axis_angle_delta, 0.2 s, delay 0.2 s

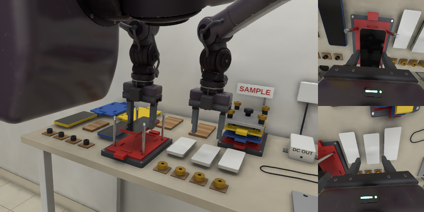R 476 -193 89, -1 0 -100, 0 -100 0, 63. L 428 1 89, 0 0 -100, 1 -100 0, 65. Base. Camera -201 -371 354, 86 43 -28, 46 -89 6

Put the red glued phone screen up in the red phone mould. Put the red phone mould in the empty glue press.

right position: 0.6 -0.8 -3.3; rotation: -0.44 -0.89 0.12 0.3
left position: 0.0 0.1 -3.7; rotation: -0.68 -0.73 -0.04 0.2; gripper: 5.5
base: 0.0 0.0 0.0
